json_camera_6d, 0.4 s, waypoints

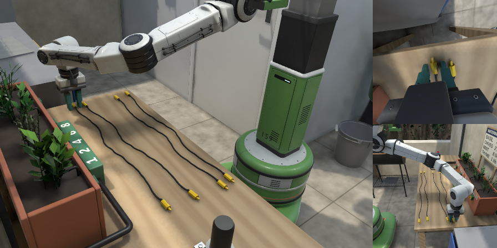R -429 -72 1210, -5 85 53, 79 -29 54, 27. Base. Camera 613, 5 -85 -53
{"arm": {"position": [-0.429, -0.072, 1.210], "rotation": [-0.609, -0.445, 0.656, 0.792, -0.293, 0.536], "gripper": 0.027}, "base": [0.000, 0.000, 0.000]}

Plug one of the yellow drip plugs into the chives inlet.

{"arm": {"position": [-0.429, -0.071, 1.211], "rotation": [-0.609, -0.445, 0.656, 0.792, -0.294, 0.536], "gripper": 0.000}, "base": [0.000, 0.000, 0.000]}
